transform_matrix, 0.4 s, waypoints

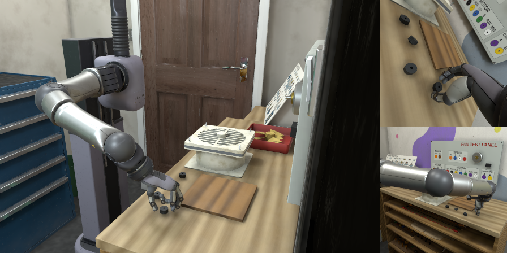R 470 -460 20, 0 0 -100, 87 49 0, 32, tips 13 17 104, 20 61 105, 6 62 105, -8 34 56. Base. Camera 777 -1035 463, -36 87 -33, 92 38 0
matrix: -0.493 0.870 0.003 0.470 0.870 0.493 -0.001 -0.460 -0.002 0.002 -1.000 0.020; gripper: 0.032; thumb: 0.013 0.017 0.104; index: 0.020 0.061 0.105; middle: 0.006 0.062 0.105; ring: -0.008 0.034 0.056
base: 0.000 0.000 0.000

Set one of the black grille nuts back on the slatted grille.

matrix: -0.489 0.872 0.003 0.469 0.872 0.489 -0.001 -0.460 -0.002 0.002 -1.000 0.014; gripper: 0.029; thumb: 0.013 0.021 0.104; index: 0.020 0.057 0.105; middle: 0.006 0.057 0.105; ring: -0.008 0.034 0.055
